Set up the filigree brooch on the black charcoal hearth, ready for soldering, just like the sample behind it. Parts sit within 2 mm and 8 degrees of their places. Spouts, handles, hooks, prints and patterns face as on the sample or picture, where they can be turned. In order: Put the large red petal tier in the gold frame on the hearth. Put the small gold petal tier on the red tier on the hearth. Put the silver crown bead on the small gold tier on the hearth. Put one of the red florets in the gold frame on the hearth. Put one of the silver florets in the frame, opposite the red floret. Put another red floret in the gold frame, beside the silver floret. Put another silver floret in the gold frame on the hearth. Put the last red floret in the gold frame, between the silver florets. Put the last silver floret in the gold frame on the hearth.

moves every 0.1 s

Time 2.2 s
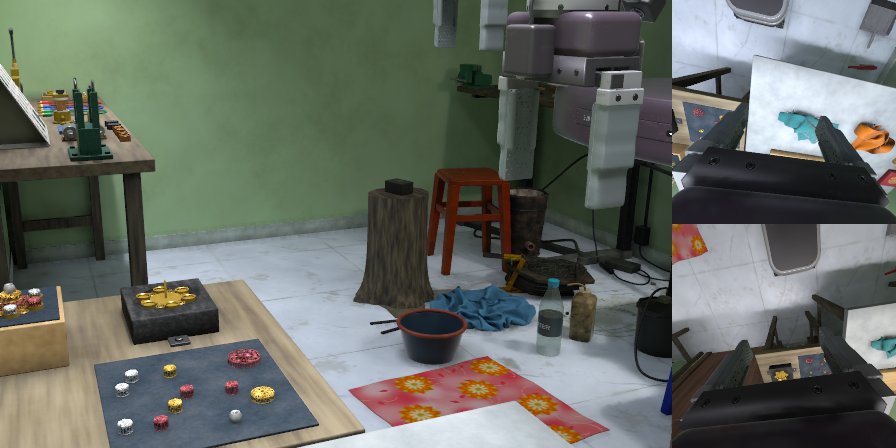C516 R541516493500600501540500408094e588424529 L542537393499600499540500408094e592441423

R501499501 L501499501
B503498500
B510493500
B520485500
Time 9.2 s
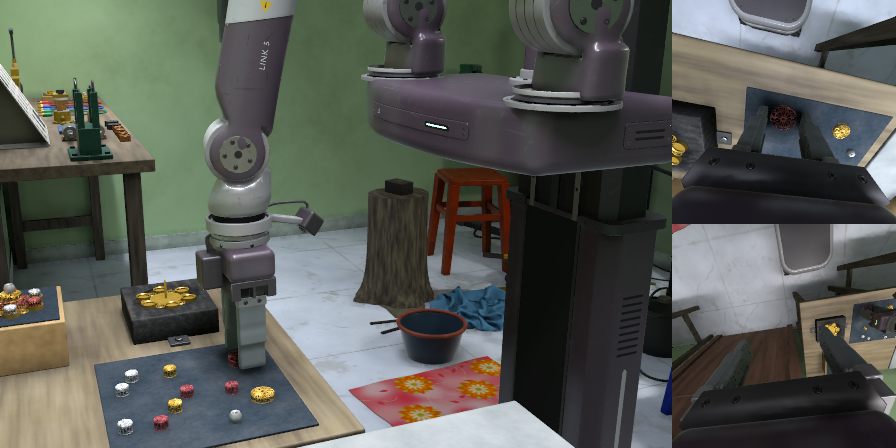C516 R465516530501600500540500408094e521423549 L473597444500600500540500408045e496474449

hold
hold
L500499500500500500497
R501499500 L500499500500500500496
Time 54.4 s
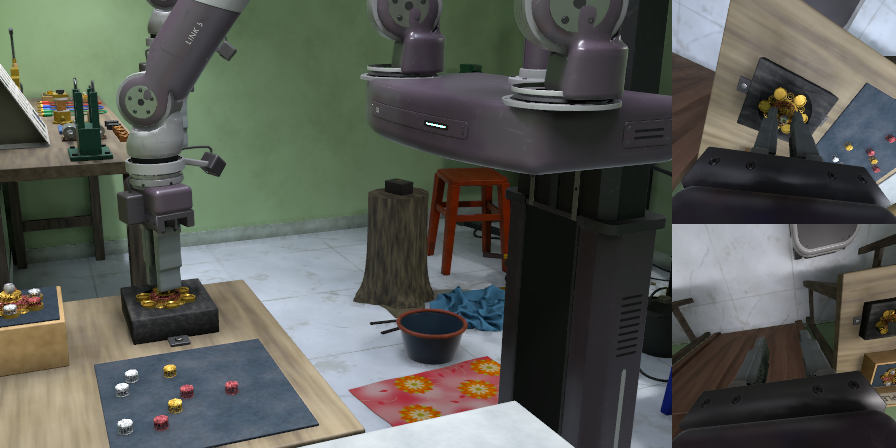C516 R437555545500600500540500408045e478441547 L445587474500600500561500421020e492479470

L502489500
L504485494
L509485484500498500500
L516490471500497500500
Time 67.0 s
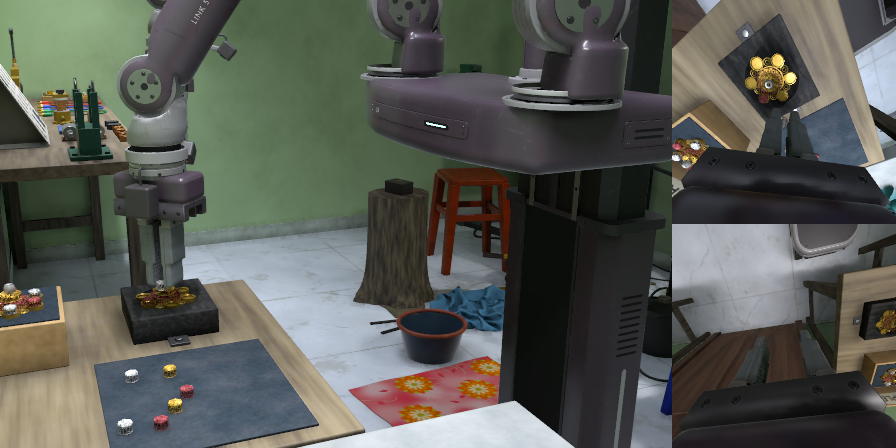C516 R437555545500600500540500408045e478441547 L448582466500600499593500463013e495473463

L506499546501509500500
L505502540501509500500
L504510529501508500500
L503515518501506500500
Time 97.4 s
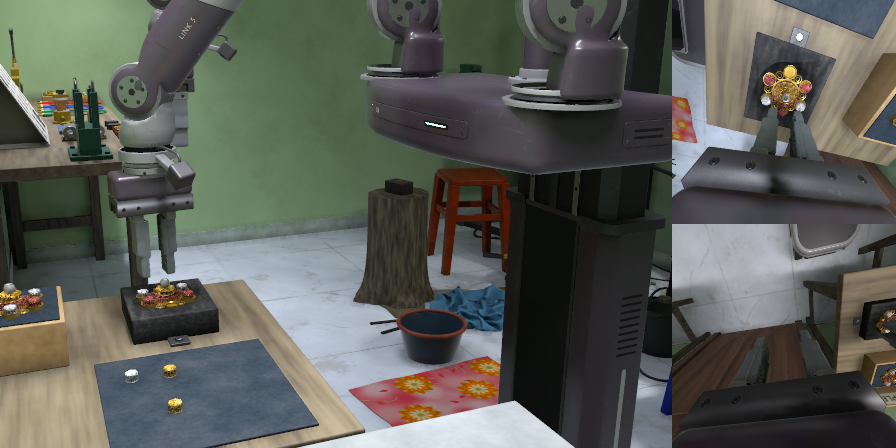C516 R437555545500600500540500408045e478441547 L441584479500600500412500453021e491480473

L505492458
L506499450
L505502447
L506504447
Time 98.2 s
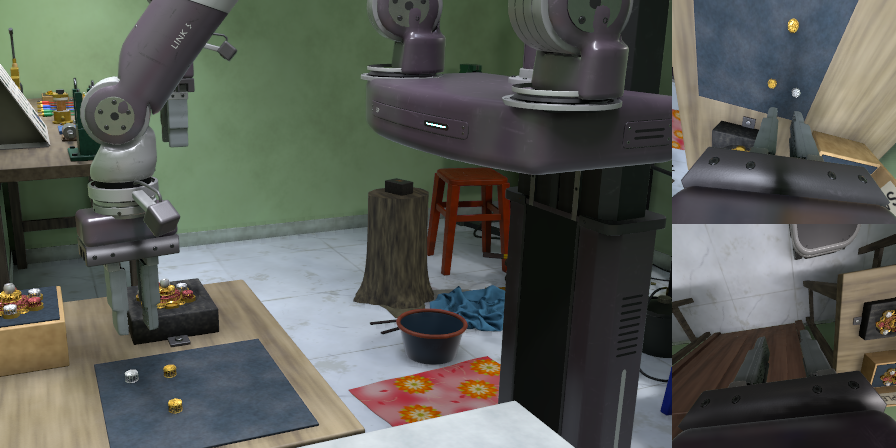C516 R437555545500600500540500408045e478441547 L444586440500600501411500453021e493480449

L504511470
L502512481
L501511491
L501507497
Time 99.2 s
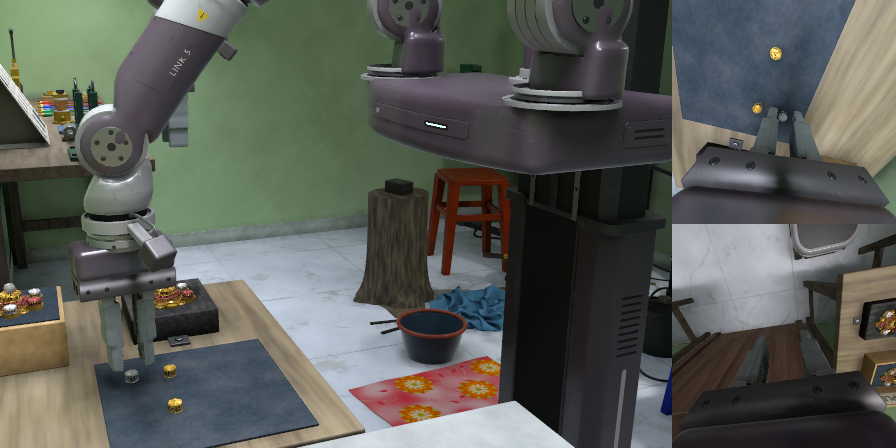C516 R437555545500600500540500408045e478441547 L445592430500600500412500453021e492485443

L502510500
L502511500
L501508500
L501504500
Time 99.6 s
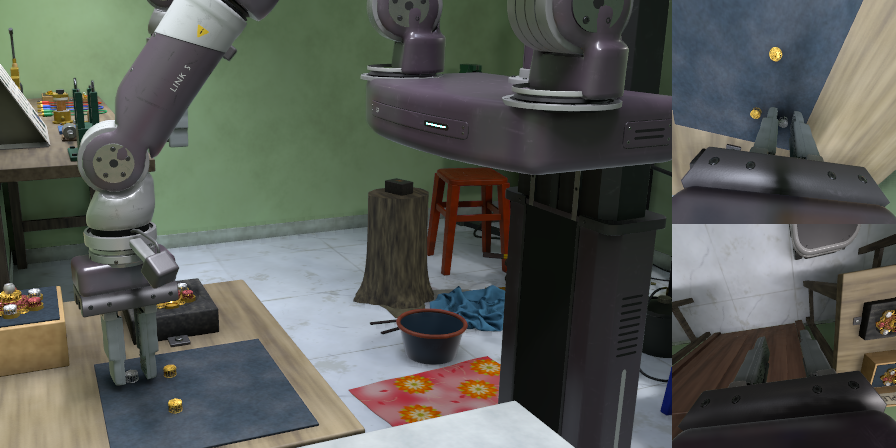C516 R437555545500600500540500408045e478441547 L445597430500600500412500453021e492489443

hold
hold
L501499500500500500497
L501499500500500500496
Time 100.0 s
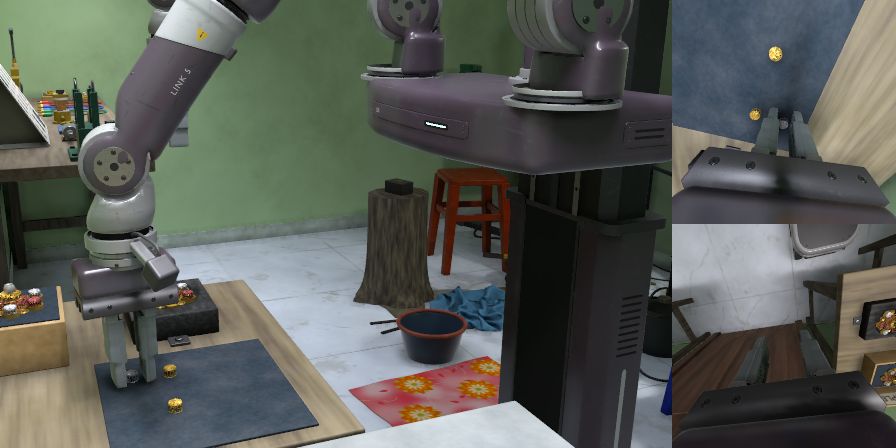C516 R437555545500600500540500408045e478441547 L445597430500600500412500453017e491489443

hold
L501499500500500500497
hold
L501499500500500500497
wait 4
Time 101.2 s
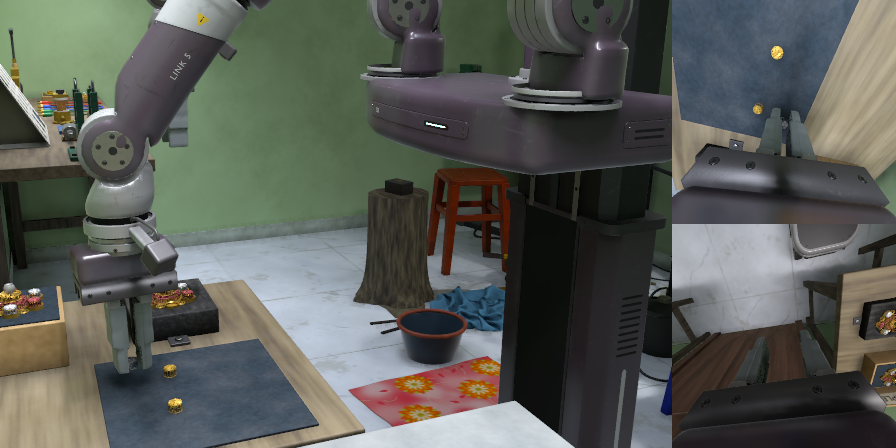C516 R437555545500600500540500408045e478441547 L445592431500600500412500453013e492484444

L504473528
L505479541500501500500
L506485548
L506490550
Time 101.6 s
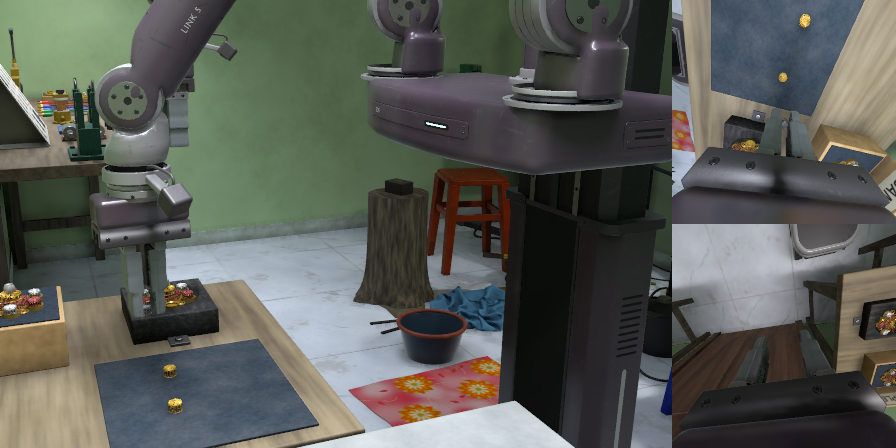C516 R437555545500600500540500408045e478441547 L447583444500600499411499454013e494474453

L506496547
L506502541
L505510531501501500500
L503515520
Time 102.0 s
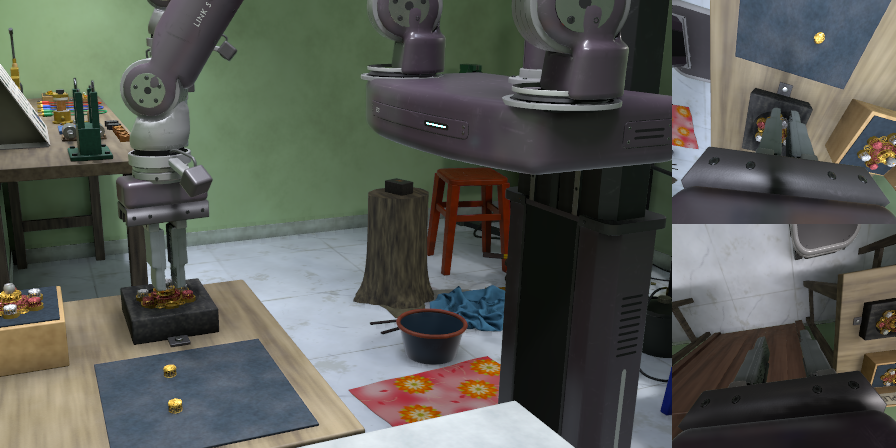C516 R437555545500600500540500408045e478441547 L449583464500600499411500454013e494473464

L502515509
L501510503
L502505500
hold
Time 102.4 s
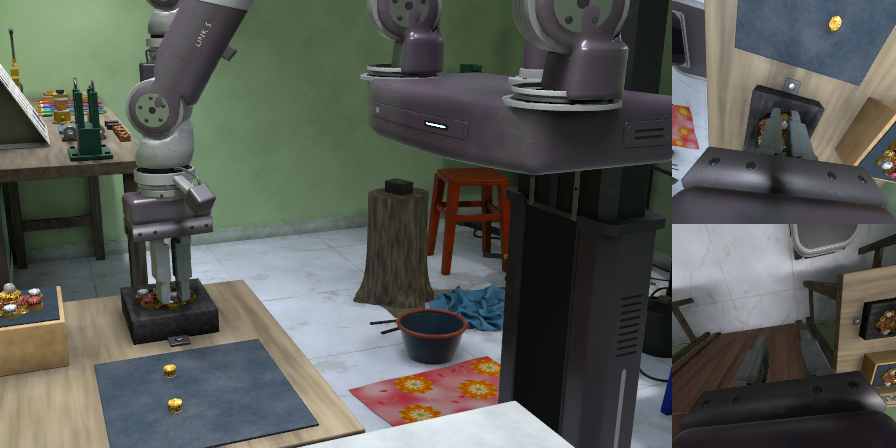C516 R437555545500600500540500408045e478441547 L449588466500600500411500455013e493477465

hold
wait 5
L501500500
L500501500
L500502500
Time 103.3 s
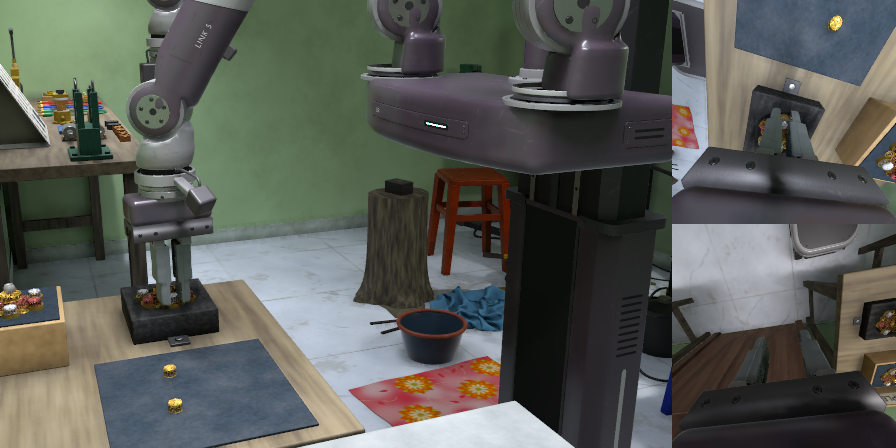C516 R437555545500600500540500408045e478441547 L449589466500600500411500455013e493477465

L501502499
L502502499
hold
L501501500
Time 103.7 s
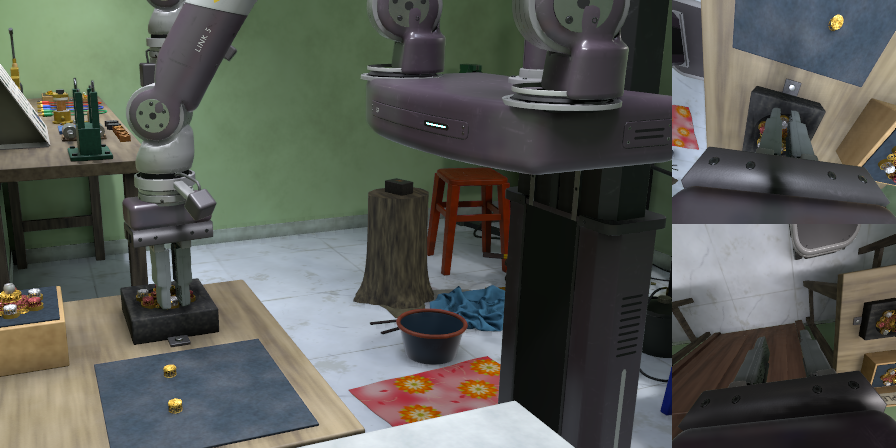C516 R437555545500600500540500408045e478441547 L449590466500600500411500455013e493478465

hold
L501500500
hold
hold
L501500500500500500508
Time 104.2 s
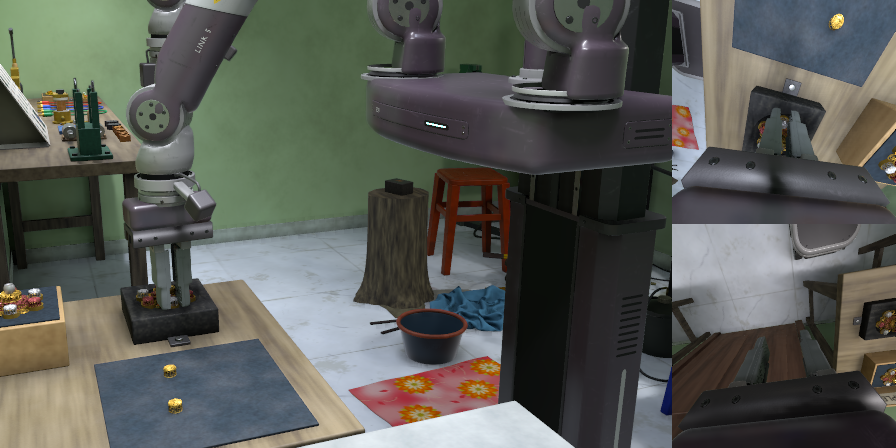C516 R437555545500600500540500408045e478441547 L449590466500600500411500455013e493478465

hold
hold
hold
L501495499
L501489499
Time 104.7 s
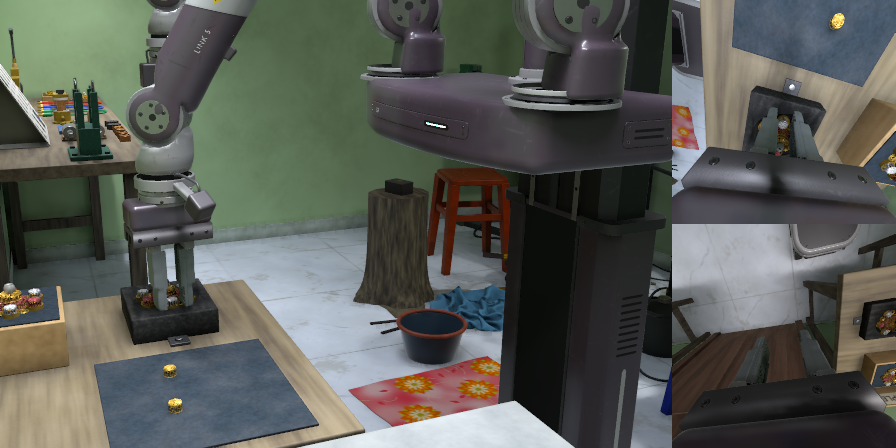C516 R437555545500600500540500408045e478441547 L449590466500600500411500455021e493478465

L502478499
L505466500
L511459500500500500540
L519458499500500499540
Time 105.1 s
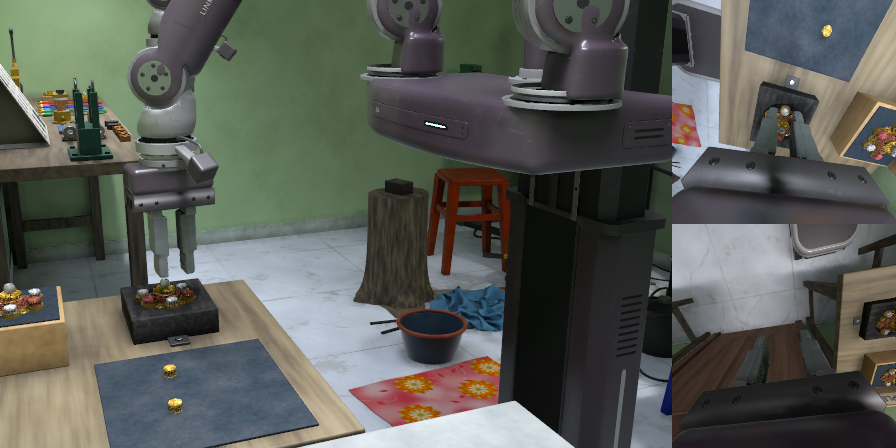C516 R437555545500600500540500408045e478441547 L451577466499600500411499455023e497468465

L524464499500500499540
L525473499500500499540
L520482499
L514488499
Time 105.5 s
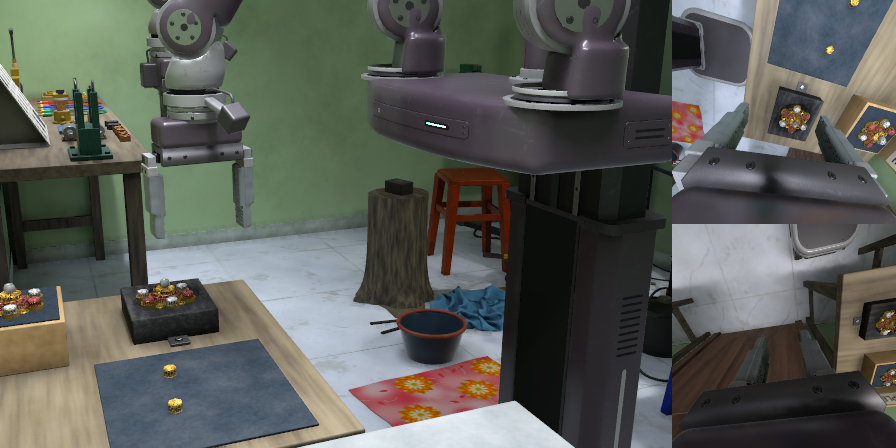C516 R437555545500600500540500408045e478441547 L460566466500600500411500455094e505456465

L509493500
L505497500
hold
hold
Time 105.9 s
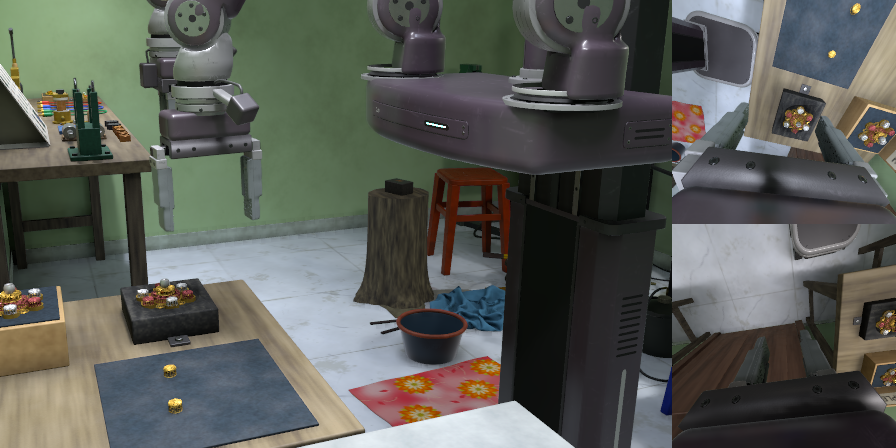C516 R437555545500600500540500408045e478441547 L462564466500600500411500455094e507454465

hold
hold
hold
hold
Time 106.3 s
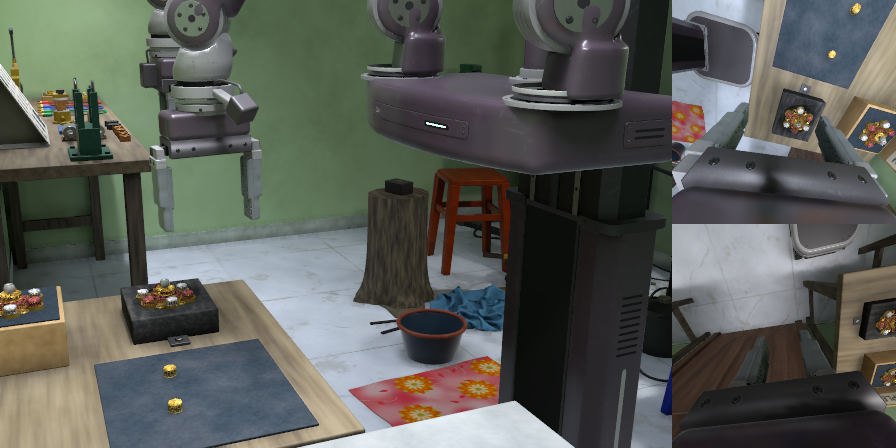C516 R437555545500600500540500408045e478441547 L461564466500600500411500455094e507454465

hold
hold
hold
hold
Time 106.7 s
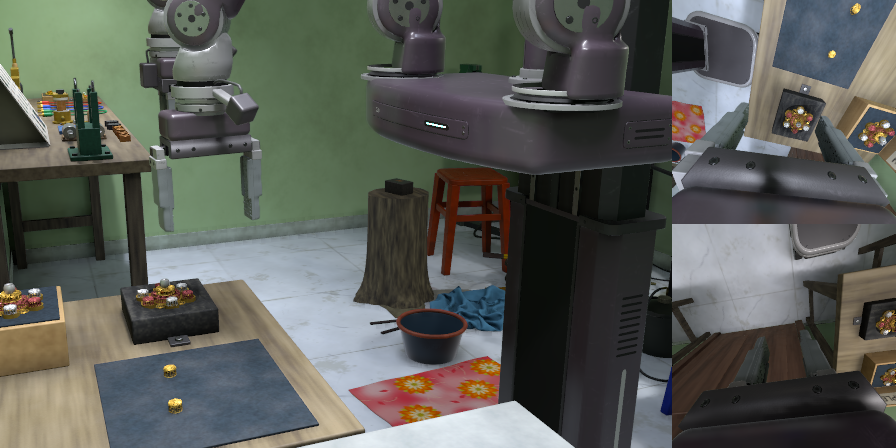C516 R437555545500600500540500408045e478441547 L461564466501600500411500455094e507454465

done
